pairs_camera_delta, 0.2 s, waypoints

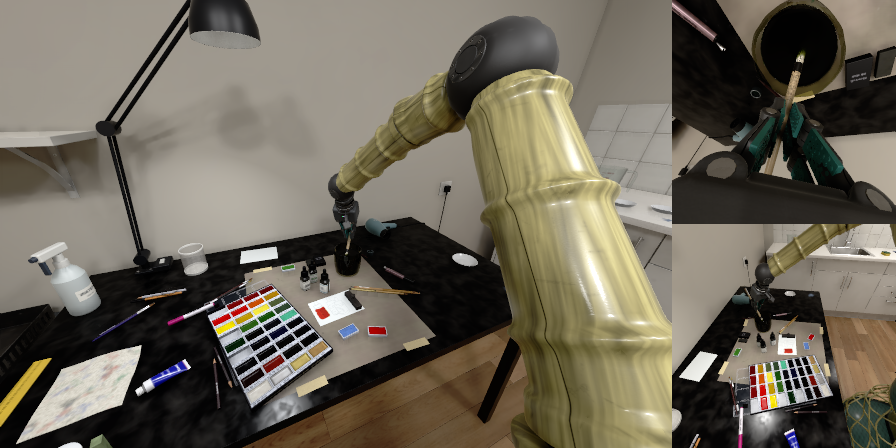R 53 27 922, 15 62 77, -95 -12 28, 10. Base. Camera 561, 0 -91 -42

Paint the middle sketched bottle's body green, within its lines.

position x=+6 y=-1 z=-2 rotation rx=+0.2 ry=-0.2 rz=+0.2 grip=-10 | base forward=+0 left=+0 turn_left=+0.0
